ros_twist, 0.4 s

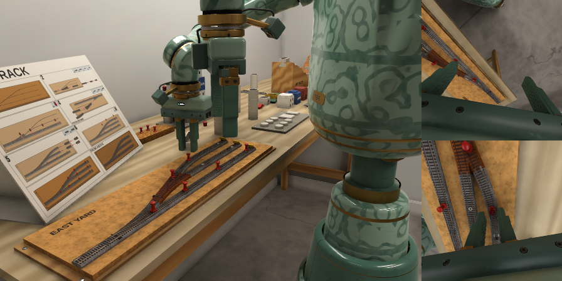R 430 -80 46, 0 0 -100, 87 -49 0, 21. L 384 191 181, 1 0 -100, 0 100 0, 110. Base. Camera 462 708 318, -10 -94 -31, -99 12 -3

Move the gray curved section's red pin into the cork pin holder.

right_twist: {linear: {x: 0.002, y: 0.001, z: -0.032}, angular: {x: 0.00, y: 0.00, z: 0.00}}
right_gripper: {position: 0.021}
left_twist: {linear: {x: 0.000, y: 0.000, z: 0.000}, angular: {x: 0.00, y: 0.00, z: 0.00}}
left_gripper: {position: 0.110}
cmd_vel: {linear: {x: 0.000, y: 0.000}, angular: {z: 0.000}}
